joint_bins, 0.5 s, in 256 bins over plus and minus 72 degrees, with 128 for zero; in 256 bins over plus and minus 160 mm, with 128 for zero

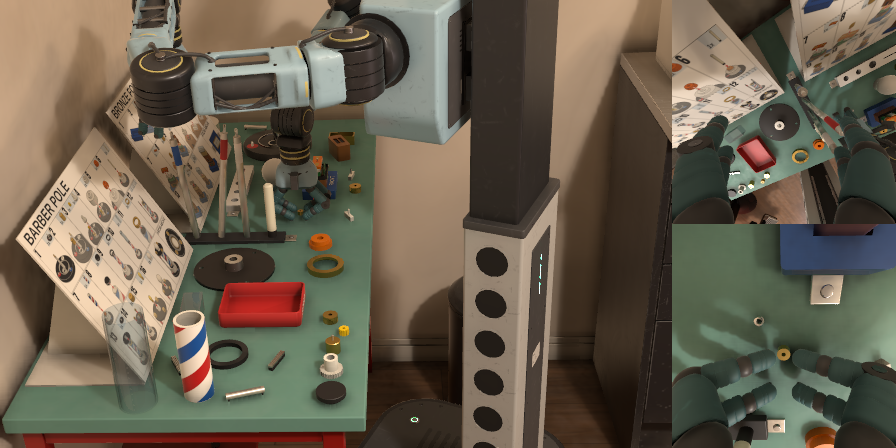R joints 79 19 -121 103 70 -60 -112, 351 -41 -2, 0 0 -100, -91 -41 0, 13, tips 19 -14 109, 19 15 109, -19 15 109, -19 -15 109. L joints 88 43 -77 101 91 -102 143, 472 162 282, 0 0 -100, -10 -100 0, 112, tips 19 66 131, 19 -66 131, -19 -66 131, -19 66 131. Torso joints 715. Base. Camera -556 1457 906, 43 -77 -47, -89 -46 -5

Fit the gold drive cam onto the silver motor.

128 128 128 128 128 128 128 0 128 134 128 128 122 128 128 122 128 128 134 128 128 128 128 128 128 128 128 255 128 128 128 128 128 128 128 128 128 128 128 128 128 128 128 128
